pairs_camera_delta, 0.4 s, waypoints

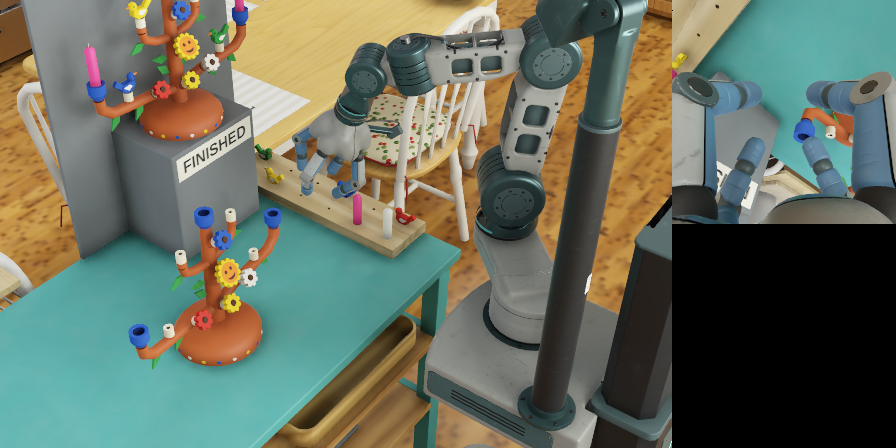R -27 -86 1750, -32 64 70, -55 48 -68, 61, tips 0 -40 158, 40 0 157, 0 40 158, -40 0 157. Base. Camera 2072, -1 -79 -62

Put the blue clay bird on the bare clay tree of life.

position x=+28 y=-40 z=+120 rotation rx=+1.1 ry=-9.8 rz=-23.9 grip=+1 thumb thumb_x=+0 thumb_y=+0 thumb_z=-1 index index_x=+0 index_y=+0 index_z=+0 middle middle_x=+0 middle_y=+0 middle_z=+0 ring ring_x=+0 ring_y=+0 ring_z=+0 | base forward=+0 left=+0 turn_left=+0.0
